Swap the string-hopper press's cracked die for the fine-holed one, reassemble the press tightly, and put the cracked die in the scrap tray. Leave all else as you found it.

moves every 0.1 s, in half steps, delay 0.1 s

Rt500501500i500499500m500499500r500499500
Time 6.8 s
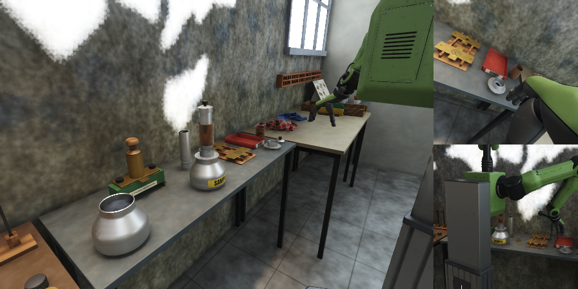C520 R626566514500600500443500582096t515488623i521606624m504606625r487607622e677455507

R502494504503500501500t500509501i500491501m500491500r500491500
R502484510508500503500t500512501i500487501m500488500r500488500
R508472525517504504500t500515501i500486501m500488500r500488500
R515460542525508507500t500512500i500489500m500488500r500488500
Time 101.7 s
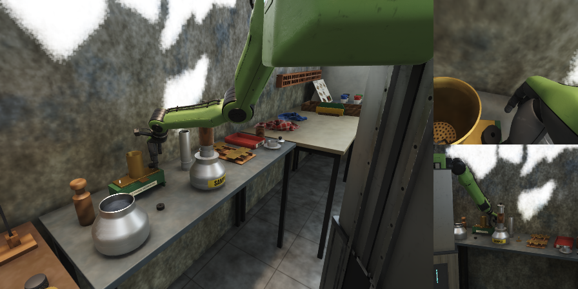C520 R437592466494600499458498591039t514508624i515580626m507544574r490540566e520528421

R492498527502500499500t502508501
R498498523502502499500t504510501
R507498507t504509500
R518498488t504506500
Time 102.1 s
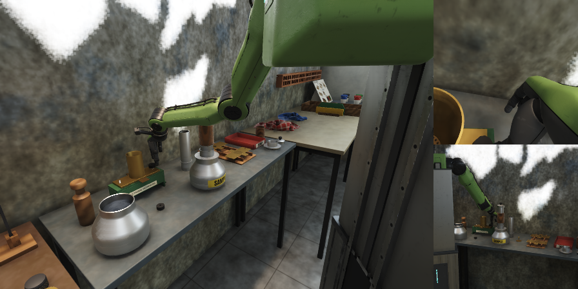C520 R437592470495600501459497591031t515516625i515580626m507544574r490540566e518526422

R520498475t501501500
R515498471499498503500t500498500
R502502470497498502500t499496500
R494504468497498502500t499502500i500496500
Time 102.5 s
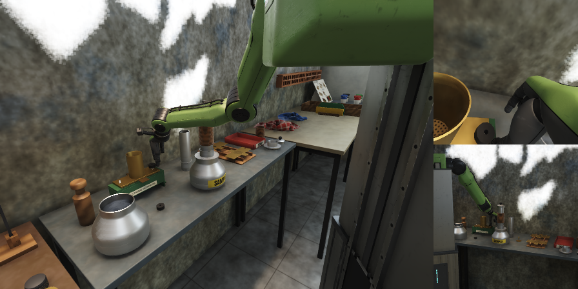C520 R440592466494600500458497591031t516516625i515580626m507544574r490540566e522527422

R487502470494504506500t499504500
R490502473491510511500t500509499i500492499m500500498r500500498
R494500480491514515500t500502500i500498500m500500501r500501500
R498500487490516518500t500499500r500500501
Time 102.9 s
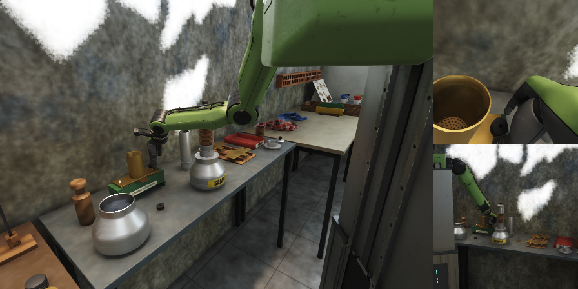C520 R437592460488599496462500593023t515521624i515574625m507544573r490540565e523529420

R500500493492514517500r500500501
R501502497495510515500t500503500i500496500
Rt500512500i500487500
R500498500499502503500t500512500
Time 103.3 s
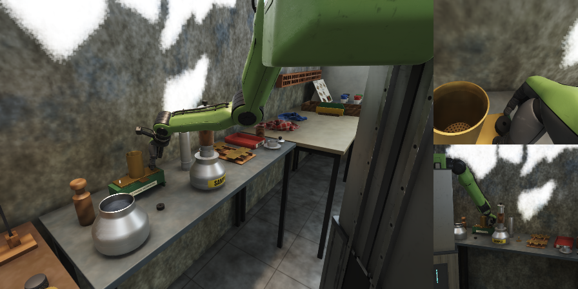C520 R437592459477597493471500596022t515521624i515572626m507544575r490540566e526530420

Rt500502499i500497499
Rt501505498i501494498m500500498r500500499
Rt501511497i502489497m500500497r500500497
Rt501513497i502487497m500500497
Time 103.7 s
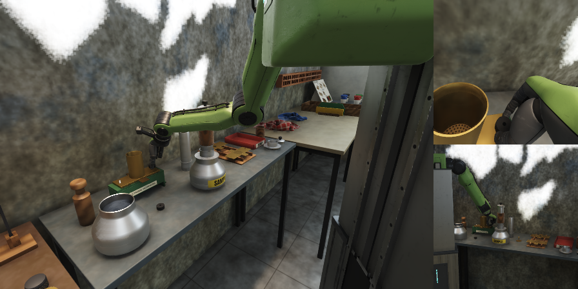C520 R437592459476597493471500596011t515528624i516565625m507544573r490540565e527530420

R499498498503494491500m500500497r500500497
R496496498507486481500t501512497m500500497r500500497
R493496497511478476500i501488496m500500497
R493496497511470473500m500500497r500500497
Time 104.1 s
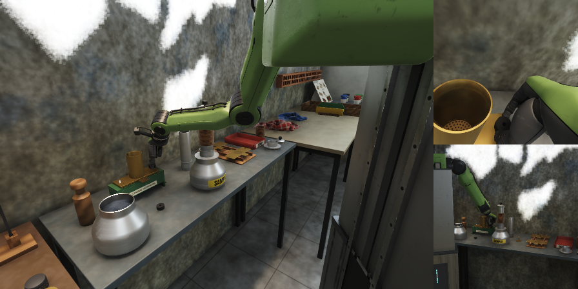C520 R437592459488599495463500593011t516528624i516564625m507544569r490540561e524530419

R495496496512466475500
R495496496513462477500t500513497m500500497r500501497
R495496496515460478500
R497496495514460481500m500500497r500501498
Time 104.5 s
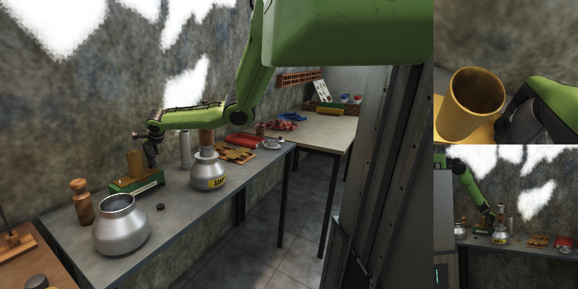C520 R437592459504600502442500582011t516528624i515564625m507544566r490541558e521529419

R497498495516460485500
R497498495514462486500t499512497m500501498r500501499
R498498494514468488500
R499498496510476493500
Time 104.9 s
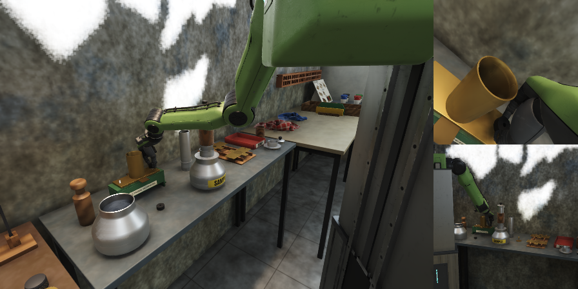C520 R437592458513598515422500563011t516528624i515564625m507544564r490542557e520530418

R501494497507488496500
R499492498
R499492498
hold
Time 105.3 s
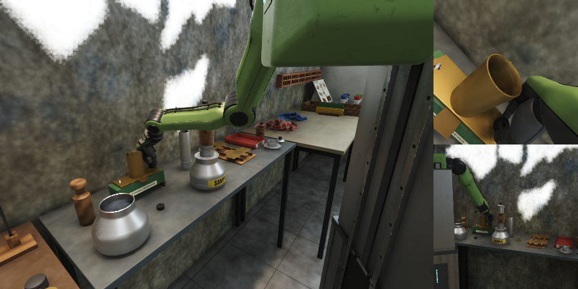C520 R437591458515597520417501556011t516528625i515564625m507545563r490542557e521530418

hold
R499496498
R499500498t499509498i502491498r500501499
Rt499503499i500497499r500500499
R501500497500500500500t500499500i500501500r500499500
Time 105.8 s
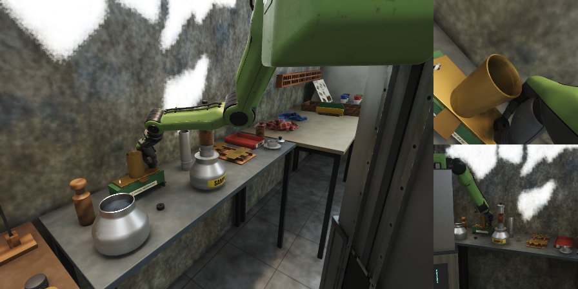C520 R437591458514597520417500556012t516528625i516564625m507545563r490543556e521530418

Rt500498500i500502500r500499501
Rt500497500i500503500r500500501
R502500499500500500500t500496500i500504500
Rt500495500i500505500m500499505r500499504
Rt499497500m500498507r500499505
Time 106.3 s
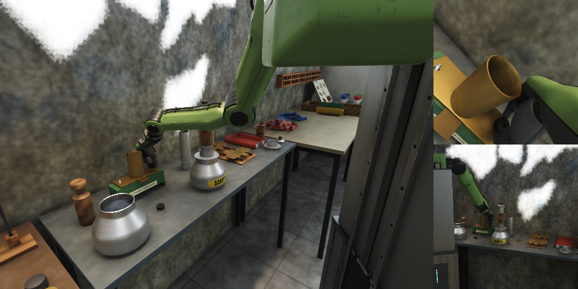C520 R437591458514597520417500556017t516524625i515568625m507545563r490542557e521530418

Rm499498507r500499505
Ri500501500m499500506r500499505
R500500500498502501500r500499504
R500502500495510503500
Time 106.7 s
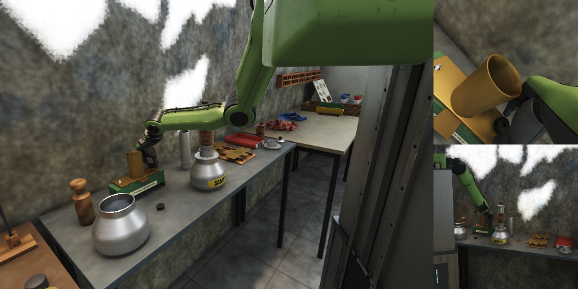C520 R437591458514597520417500556021t515521625i515572625m506543571r490541563e521530418

R501502502491522508500m500500501
R502502503486532512500m500500501r500500501
R502500503486536514500
R502500503486538514500
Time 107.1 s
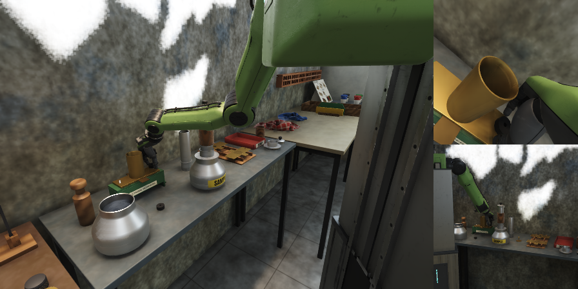C520 R437592458511599512426500567022t515521625i515572625m506543574r490540565e520530418

R502498503487538516500
R505498504486536519500
R505500504488534522500
R507500503488534525500
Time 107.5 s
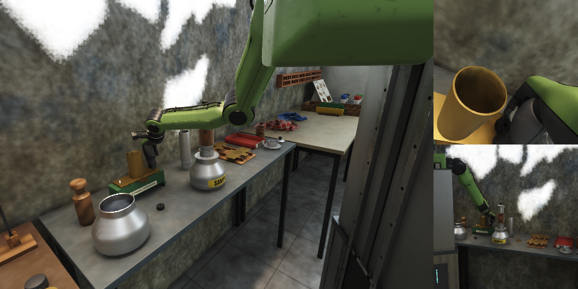C520 R437592458499600499449500586022t515521625i515572625m506543574r490540566e522529419

R506500501488532525500
R506500501489526524500
R504500499493518522500t500505500i500497500
R503500501495510515500t500512499i500489500
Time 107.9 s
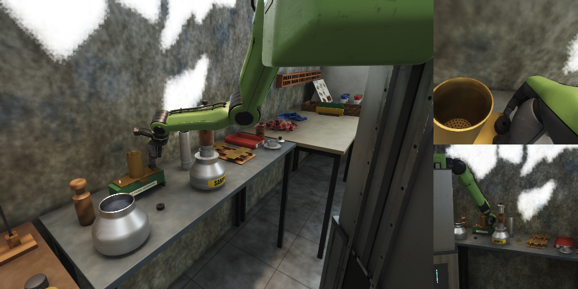C520 R437592459482598494467500594022t515521625i515572625m506543574r490540566e525530419

R500500500t500508500i500489500
Rt500505499i500496499
Rt501509498i501494498m500500498r500500498
Rt501513496i502490496m500500497r500500497
R500500500501498497500m500500497
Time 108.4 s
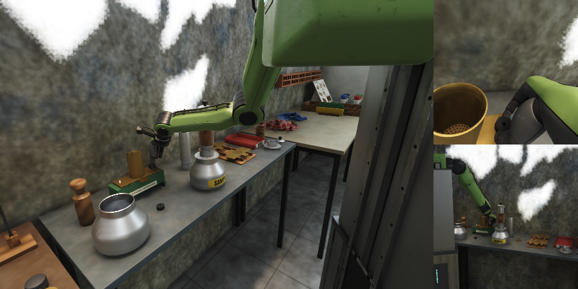C520 R437592459476597493471500596011t515528625i515566625m506543574r490540566e527530420

R499498498503494491500t501514496i501489497m500500497r500500497
R496496498505488482500m500500497r500500497
R494496499511478476500t500513497i501488497m500500497
R494496499513470472500m500500497r500500497
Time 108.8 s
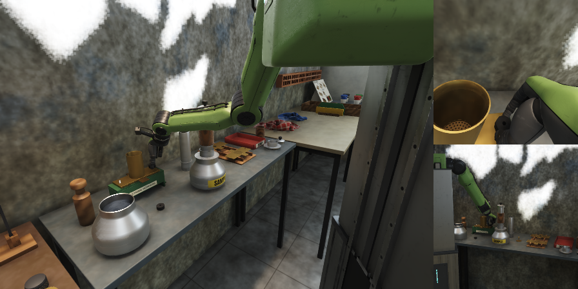C520 R437592458482598494467500595010t516529624i515566625m506543569r490540562e525530419

R493496497514464474500
R495496496513462477500i502489497m500500497r500501497
R495496496515460478500
R495498496516460480500
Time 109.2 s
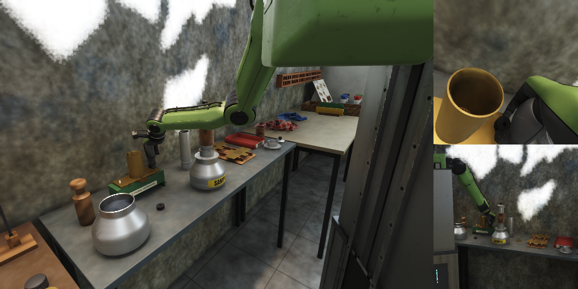C520 R437592458503600502443500582010t516529625i515565625m506543566r490541558e520529418

R497498495515460483500t500513496m500501498r500501499
R497496495514462486500
R497498495512468490500
R498498497510476493500m500501499r500501499
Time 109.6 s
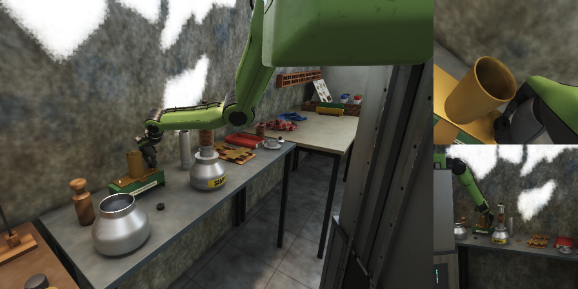C520 R437592458513598514424500565011t516529624i515565625m506544563r490542557e520530418

R498494497507488496500
R499492498
R499492498
hold
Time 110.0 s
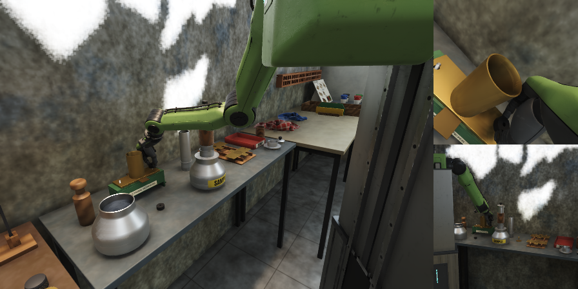C520 R437591458515597520417501557011t516529624i515565625m506545563r490543556e521530418

hold
R499496498
R499500498t499510497i501492498
Rt499504499i500497499
R499498498500500500500t500499500i500501500
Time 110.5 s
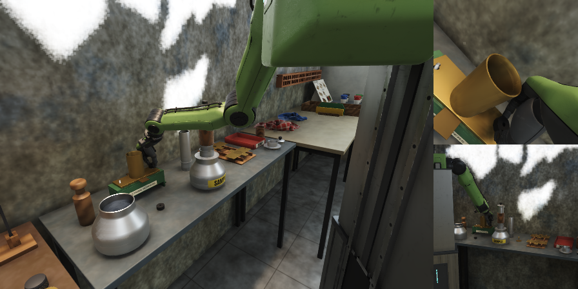C520 R437592458514597520418501557012t516529624i515565625m506545563r490543556e521530418

Rt500498500i500502500
R501500497t500497500i500504500
Rt500497500i500505500
Rt500495500m500499505r500498504
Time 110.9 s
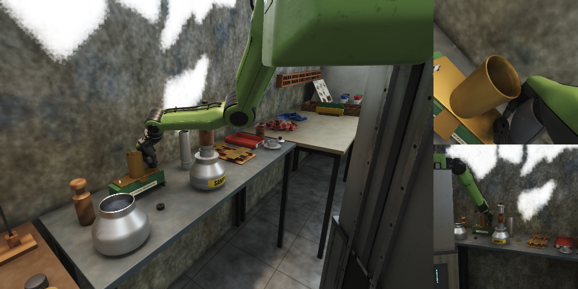C520 R437591458514597520418500557017t516525625i515568625m506545563r490543556e521530418

Rm500498507r500497506
Ri500501500m500498507r500498507
Rt499499500m500500506r500500506
Rt499500500m500500505
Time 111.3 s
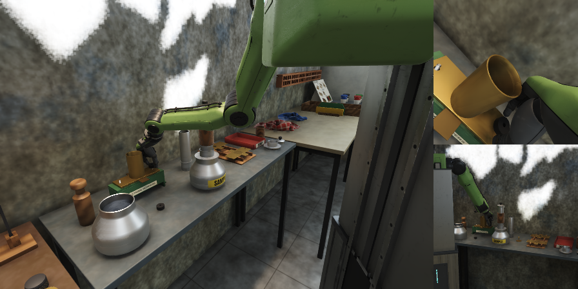C520 R437591458514597520418500557021t516521625i515571625m506543569r490540562e521530418

R500502500496510505500m500500502
R499502503491522508500m500500502r500500501
R501502504486532512500
R502500503486536514500
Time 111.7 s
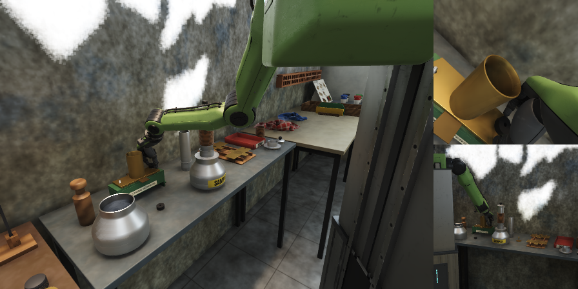C520 R437592458513598516422500562022t515521625i515572625m506543573r490541565e520530418

R505500504487538516500
R505498504485538517500
R504498502486538519500
R504500502487536520500
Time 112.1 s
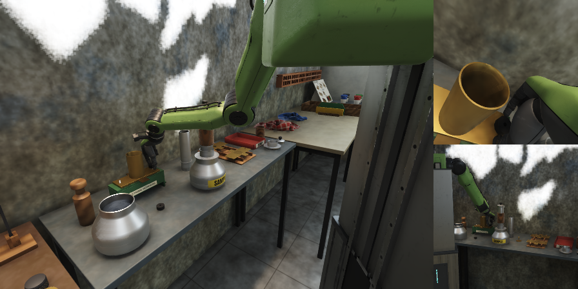C520 R437592458502600501444500583022t515521625i515572625m506543574r490540566e521529418

R504500502489534524500
R506500501489530527500
R506500501490524525500
R506500501493518522500t500505500i500497500
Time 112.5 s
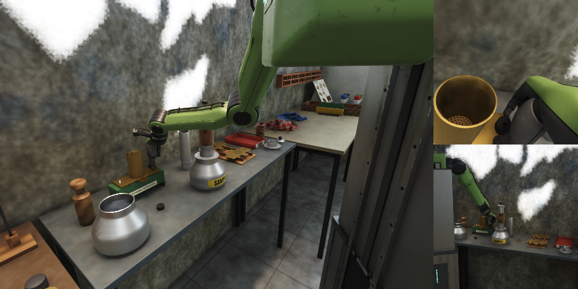C520 R437592458487599495463500593022t515521625i515572625m506543574r490540566e524530419

R503500501494510513500t500512500i500489501
hold
Rt500506499i500495499m500500499
Rt501509497i501493497m500500497r500500498
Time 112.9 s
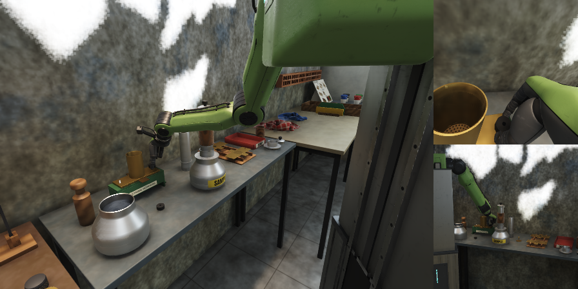C520 R437592459475597493471500596012t515528625i515566627m506543574r490540566e527530420

Rt501513495i502489495r500500497
R500500500501500497500t501513496m500500497
R499498498503494491500t501514496i502487496m500500497r500500497
R497494499506486484500i502487497m500500497r500500497
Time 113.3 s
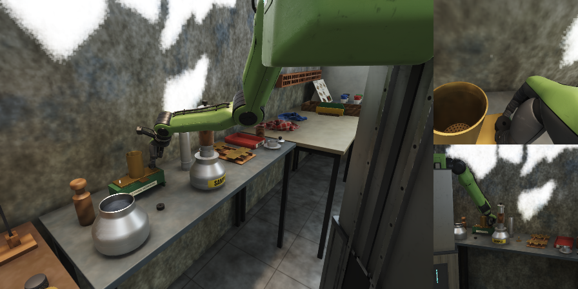C520 R437592459476597493471500596011t515529624i515566625m506543571r490540563e527530420

R494494499509478477500m500500497
R493494497511470473500m500500497r500500497
R493496497513464472500
R495496496515462476500m500500497r500501497
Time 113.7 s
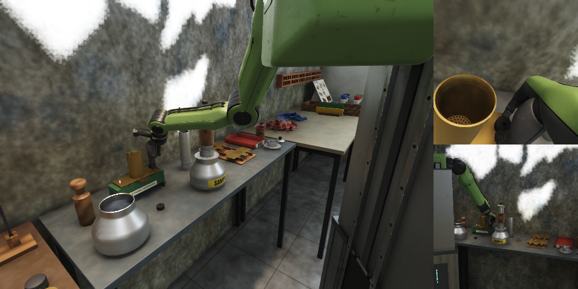C520 R437592459492600496457500591011t515528624i516565625m507544567r490541560e523529419

R495496496515462478500
R495496496514460481500
R496496493515460483500m500501498r500501499
R498496494514462486500
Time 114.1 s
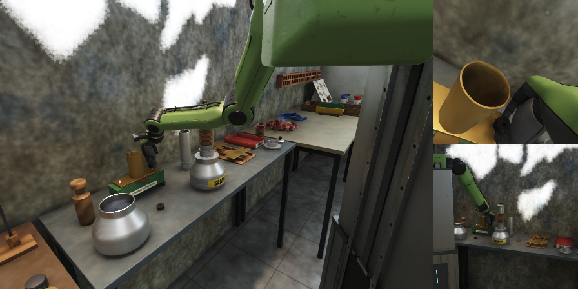C520 R437592459508599507434500575011t516528624i516565625m507544564r490541557e520529418

R498496494512468490500
R498496494510476493500
R499494496507486496500
R498492497
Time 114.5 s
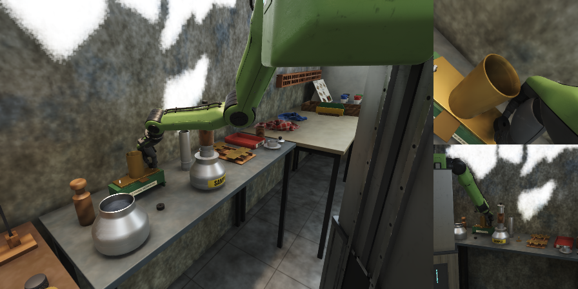C520 R437592458514597519419500558012t516528624i516565625m507545563r490542556e521530418

R499492498
hold
hold
R499496498
R499498498t499511497i501491497r500501500
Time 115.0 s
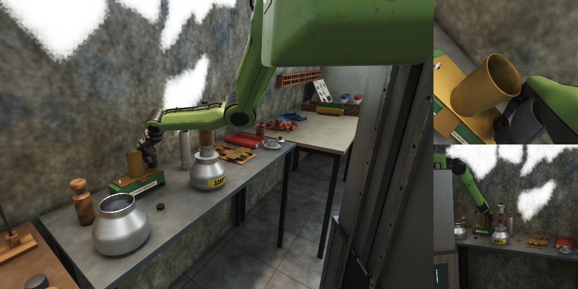C520 R437591458514597520417500556012t516528624i516565625m507545563r490542556e521530418

Rt499504499i500497499r500501500
R498498497t500499500i500501500r500499500
Rt500498500i500502500r500499500
R501500497t500497500i500504500
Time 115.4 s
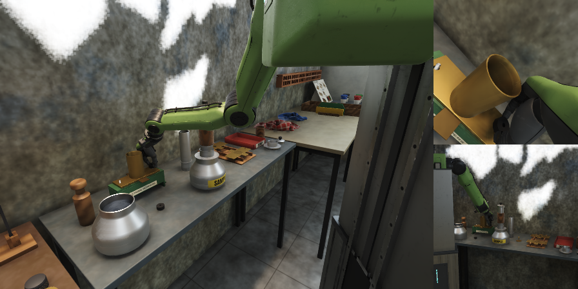C520 R436591458514597520417500556015t516526625i515566625m507545563r490542556e521530418

Rt500497500i500505500
Rt500496500m500499505r500499504
Rt499497500i500503500m500500506r500498506
Rm500500507r500498506
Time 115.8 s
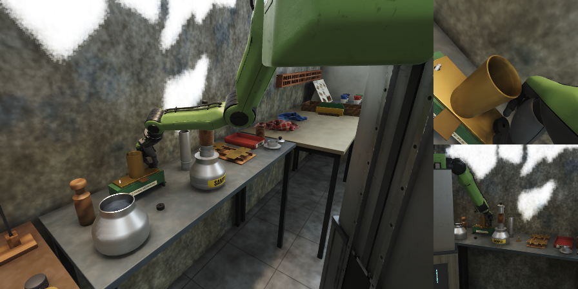C520 R437591458514597520417500556021t516522625i515571625m507544567r490541560e521530418

Rm500500506r500499506
R500500500498502501500m500499505r500500504
R500502500495512503500
R501502502491522508500
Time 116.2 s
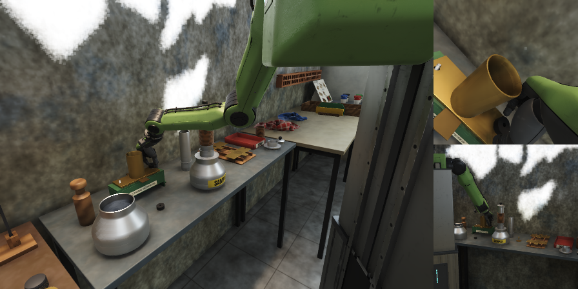C520 R437591458514597519418500557021t515521625i515572625m507543573r490540565e521530418

R502502503486532512500
R503502505486536514500
R502500503487538516500
R504498502487538516500
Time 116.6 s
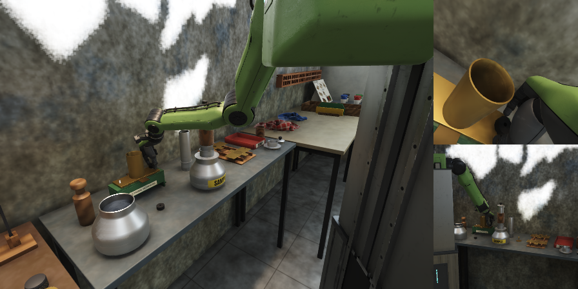C520 R437592458508599507433500574021t515521625i515572625m507543574r490540566e520529418

R504498502486536519500
R505500504488536522500
R507500503488534525500
R506500501489532527500
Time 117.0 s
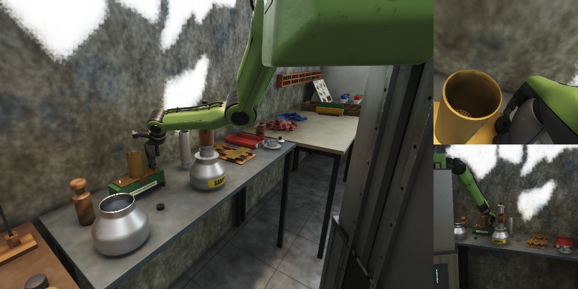C520 R437592459491600496458500591021t515521625i515572625m507543574r490540566e523530419

R506500501489524524500
R504500499493518522500t500505500i500496500
R503500501494510513500t500512500i500489500
Rt500508500i500491500
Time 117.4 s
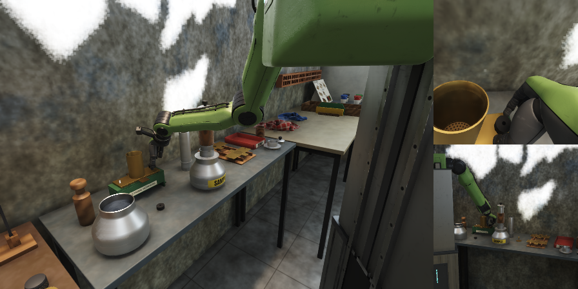C520 R437592459476597493471500596015t515526625i515568625m507543574r490540566e527530420

Rt500505499i500496499
Rt500509497i501493497m500500498r500501498
Rt501513496i502489496m500500497r500500497
R500500500502498499500m500500497r500500497
R499496498503494491500t501513496i502488497m500500497r500500497
